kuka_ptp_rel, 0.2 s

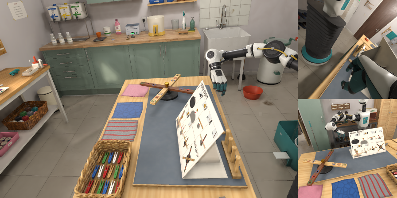R joints -42 120 47 -11 99 46, 414 -523 158, -2 1 -100, -7 100 1, 19, tips 15 23 124, 15 70 125, 7 44 75, -10 40 66, -21 39 60. Torso joints 277. Base. Camera 809 496 770, 3 -86 -51, -99 3 -10

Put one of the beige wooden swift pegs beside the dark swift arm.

PTP_REL {A1 -0.04, A2 -0.05, A3 -0.08, A4 0.01, A5 0.06, A6 -0.07}
SET_base({forward 1.5, left 24.0, turn_left -1.20})
